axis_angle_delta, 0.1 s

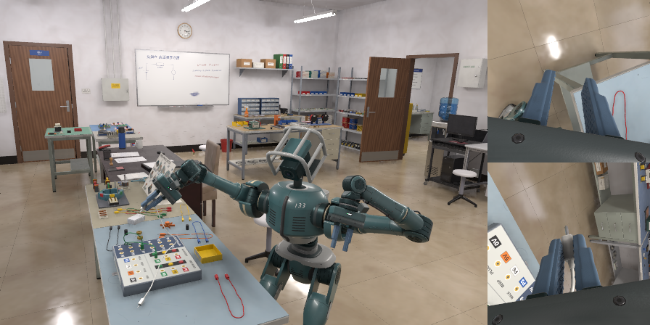R 628 -318 376, 65 -46 -61, 48 -36 80, 12. L 389 330 315, 44 0 -90, 50 -83 25, 30. Base. Camera 1472 674 846, -81 -54 -23, -56 83 2

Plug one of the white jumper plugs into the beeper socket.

right position: -1.3 -3.1 -3.4; rotation: -0.56 0.75 0.35 13.6; gripper: 0.0
left position: 0.0 0.0 0.0; rotation: 0.84 0.45 0.31 0.1
